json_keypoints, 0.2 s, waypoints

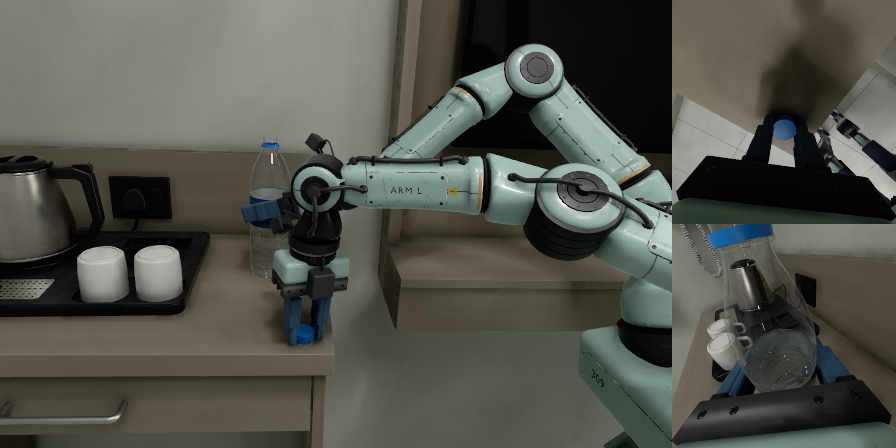R 564 -333 929, 89 -33 -32, -35 -94 0, 69. L 483 -107 816, 7 -4 -100, -93 -36 -5, 31. Camera 494 509 1199, -8 -94 -33, -100 7 4
{"right": {"points": [457.5, -293.5, 967.2, 579.6, -291.0, 928.8, 548.8, -374.8, 929.0]}, "left": {"points": [474.5, -102.1, 935.2, 459.6, -116.3, 814.3, 506.7, -98.0, 817.0]}}

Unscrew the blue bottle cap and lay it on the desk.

{"right": {"points": [457.5, -293.5, 965.2, 583.9, -279.4, 926.8, 544.5, -386.4, 927.1]}, "left": {"points": [474.4, -102.0, 933.3, 447.6, -121.2, 811.7, 518.6, -92.8, 815.8]}}
